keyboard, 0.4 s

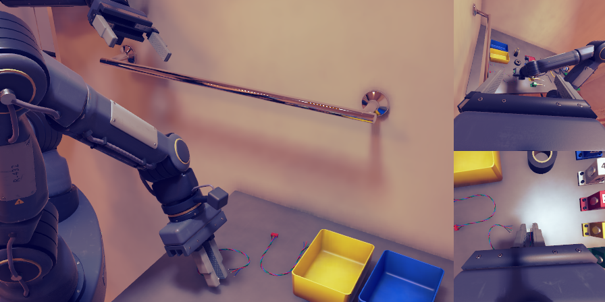R -27 580 630, 36 90 -24, -55 0 -83, 13. L -165 255 884, 49 33 -81, -69 -41 -59, 110. Camera 606, -1 47 88, 100 2 0

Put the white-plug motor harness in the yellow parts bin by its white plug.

R> d16 r65 w2 q1 x3
